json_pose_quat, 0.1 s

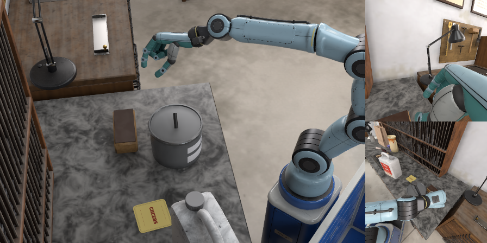R 755 238 214, 21 58 -79, 95 5 29, 20, tips 18 28 148, 18 80 149, 7 52 89, -12 48 79, -25 46 71. Camera -149 1245 1378, 42 -54 -72, -80 -60 -2
{"arm": {"position": [0.755, 0.238, 0.214], "rotation": [0.115, -0.618, -0.716, -0.305], "gripper": 0.020, "thumb": [0.018, 0.028, 0.148], "index": [0.018, 0.080, 0.149], "middle": [0.007, 0.052, 0.089], "ring": [-0.012, 0.048, 0.079], "little": [-0.025, 0.046, 0.071]}}

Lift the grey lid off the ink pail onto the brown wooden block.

{"arm": {"position": [0.706, 0.256, 0.217], "rotation": [0.040, -0.567, -0.787, -0.241], "gripper": 0.010, "thumb": [0.019, 0.032, 0.147], "index": [0.019, 0.073, 0.148], "middle": [0.007, 0.052, 0.088], "little": [-0.025, 0.046, 0.070]}}
